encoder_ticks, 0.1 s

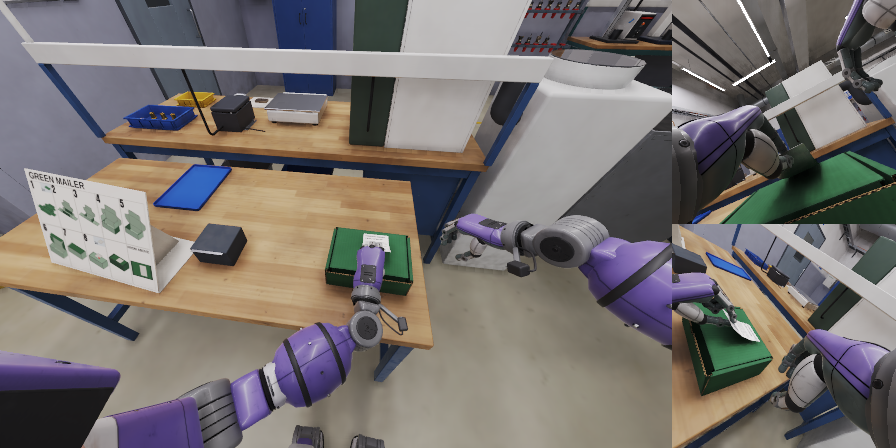R joints 44 66 -51 107 67 -36 0, 464 -239 173, 14 10 -98, 81 56 17, 31, tips 15 24 124, 21 70 125, 4 70 125, -12 70 121. L joints 17 6 -54 85 90 51 -73, 466 -55 132, 84 -12 -53, -54 -7 -84, 0, tips 17 -42 122, 17 -51 124, 6 -45 63, -10 -44 56. Torso joints 531. Base. Head 7 47. Camera 93 10 626, 67 9 -73, 13 -99 0
2545,2799,1472,3263,2811,1638,2051,31,15,24,124,21,70,125,4,70,125,-12,70,121,2247,2114,1429,3017,3069,2627,1217,0,17,-42,122,17,-51,124,6,-45,63,-10,-44,56,531,0,0,2048,2131,2585

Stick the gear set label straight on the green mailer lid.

2545,2799,1472,3263,2811,1638,2050,32,15,23,124,21,70,125,4,70,126,-12,70,121,2247,2112,1430,3018,3070,2626,1214,0,23,-57,115,19,-38,117,6,-45,63,-10,-44,55,531,0,0,2048,2129,2585
